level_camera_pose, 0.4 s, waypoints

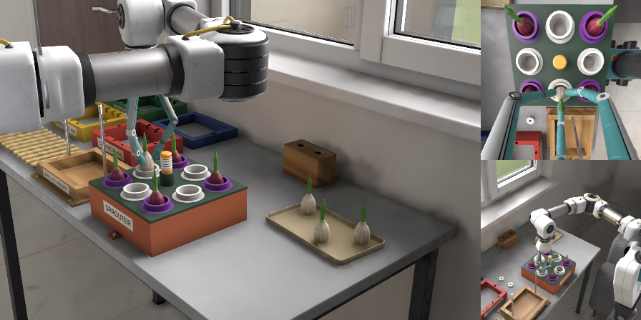R -194 491 1213, -1 100 0, -98 -1 -18, 22, tips 0 -17 199, 15 8 199, -15 9 199. Base. Camera 605, 0 38 92, 100 0 0
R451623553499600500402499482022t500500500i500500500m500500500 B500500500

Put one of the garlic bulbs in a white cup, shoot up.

R451626553500600500401500483023t500499500i501500500m499500500
